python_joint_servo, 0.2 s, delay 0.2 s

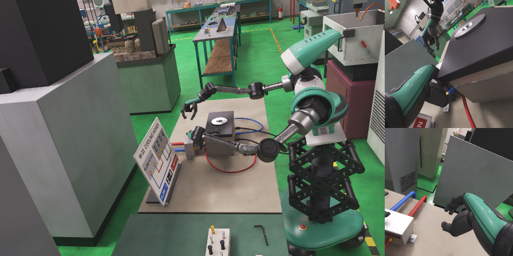R joints 83 9 -51 63 36 -62 48, 741 19 139, 22 34 -92, 97 -1 22, 26, tips 15 26 124, 24 67 125, 6 67 125, -10 40 66, -21 39 60. L joints 66 41 -33 68 98 -76 -57, 634 229 67, 11 -27 -95, -38 88 -30, 10, tips 17 -29 124, 23 -55 126, 5 -52 125, -17 -141 100, -38 -123 85. Torso joints 194. Base. Camera 232 1555 880, 27 -85 -45, -96 -23 -14
right.servo_j([1.446, 0.162, -0.890, 1.102, 0.624, -1.074, 0.836])
right.gripper.move(0.026)
right.move_thumb(0.015, 0.026, 0.124)
right.move_index(0.024, 0.067, 0.125)
right.move_middle(0.006, 0.067, 0.125)
right.move_ring(-0.010, 0.040, 0.066)
right.move_little(-0.021, 0.039, 0.060)
left.servo_j([1.150, 0.720, -0.579, 1.186, 1.719, -1.331, -0.996])
left.gripper.move(0.010)
left.move_thumb(0.017, -0.029, 0.124)
left.move_index(0.023, -0.055, 0.126)
left.move_middle(0.005, -0.052, 0.125)
left.move_ring(-0.017, -0.141, 0.100)
left.move_little(-0.038, -0.123, 0.085)
torso.move(0.194)
base.move(0.000, 0.000, 0.000)

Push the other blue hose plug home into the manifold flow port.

right.servo_j([1.445, 0.163, -0.890, 1.106, 0.624, -1.075, 0.837])
right.move_thumb(0.016, 0.026, 0.124)
right.move_index(0.025, 0.067, 0.125)
left.servo_j([1.183, 0.653, -0.576, 1.069, 1.767, -1.416, -1.143])
left.gripper.move(0.000)
left.move_thumb(0.018, -0.056, 0.114)
left.move_index(0.021, -0.041, 0.120)
left.move_middle(0.005, -0.039, 0.118)
left.move_ring(-0.017, -0.140, 0.101)
